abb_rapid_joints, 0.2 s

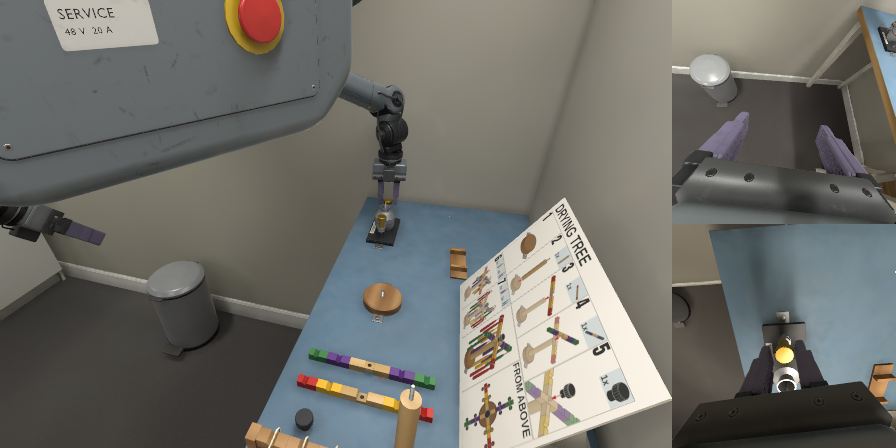R joints 62 19 116 72 66 -20 49, 253 -644 87, 0 0 -100, -79 -61 0, 33. L joints 36 33 -48 84 -61 -11 -138, 508 84 180, 13 -62 -77, -94 -33 11, 94. Torso joints 681. Camera -340 95 587, 64 -56 -53, -67 -74 -3
T_ROB_R: MoveAbsJ [61.9,19.5,116.3,72.4,66.3,-20.3,48.8], vmax, fine, tool0;
T_ROB_R: g_MoveTo 32.7;
T_ROB_L: MoveAbsJ [35.9,33.4,-48.3,84.1,-61.5,-11.2,-138.2], vmax, fine, tool0;
T_ROB_L: g_MoveTo 94.0;
Set_torso [681.2];

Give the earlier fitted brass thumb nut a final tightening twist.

T_ROB_R: MoveAbsJ [61.9,19.5,116.3,72.4,66.3,-20.2,48.9], vmax, fine, tool0;
T_ROB_R: g_MoveTo 14.7;
